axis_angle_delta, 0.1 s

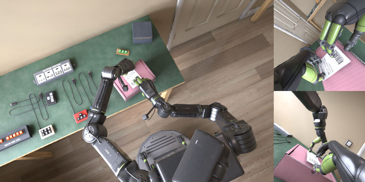R 501 38 108, 69 16 -70, 69 15 71, 37, tips 15 21 125, 24 73 125, 6 73 125, -10 40 66, -22 39 60. L 598 56 89, 18 2 -98, -22 97 -2, 34, tips 15 -22 124, 21 -72 125, 4 -71 125, -13 -72 121, -27 -74 110. Base. Camera 146 178 1349, 25 -9 -96, -40 -91 -2

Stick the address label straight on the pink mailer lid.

right position: -1.8 -2.2 0.1; rotation: -0.92 0.20 -0.33 0.1; gripper: 3.8; thumb: -0.1 0.0 0.0; index: 0.0 0.0 0.0; middle: 0.0 0.0 0.0; ring: 0.0 0.0 0.0; little: 0.1 0.0 -0.1
left position: 0.0 0.1 -0.6; rotation: -0.57 0.71 -0.41 0.2; gripper: 3.3; thumb: 0.0 0.0 0.0; index: 0.0 0.1 0.0; middle: 0.0 0.0 0.1; little: 0.0 -0.1 0.0
base: 0.0 0.0 0.0
